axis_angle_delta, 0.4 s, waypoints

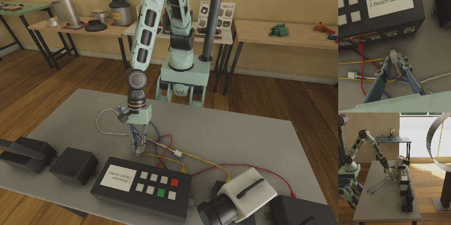R 542 -82 854, 37 4 -93, 8 -100 -1, 20. Base. Camera 841 112 1398, -68 -15 -72, -22 98 0

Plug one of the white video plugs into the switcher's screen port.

position: 3.0 -0.2 -0.4; rotation: -0.11 -0.06 -0.99 4.6; gripper: 0.0
base: 0.0 0.0 0.0
